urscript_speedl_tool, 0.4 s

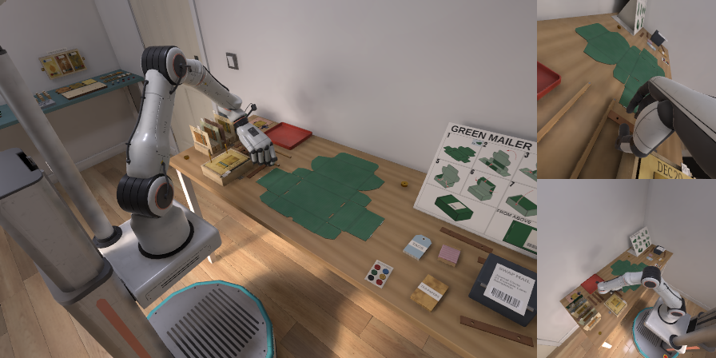R -96 729 1073, 0 100 1, 72 1 -70, 15, tips 24 41 155, 24 93 157, 9 62 105, -14 57 94, -30 56 85. Base. Camera 749, -6 60 80, 99 10 0

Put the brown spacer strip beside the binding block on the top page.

speedl(in_tool([0.006, -0.002, 0.014, -0.07, -0.01, -0.02]), a=5)
rq_move(226)
set_thumb([0.000, 0.000, 0.000])
set_index([0.000, 0.000, 0.000])
set_middle([0.000, 0.000, 0.000])
set_ring([0.000, 0.000, 0.000])
set_little([0.000, 0.000, 0.000])
set_base([0.000, 0.000, 0.000])
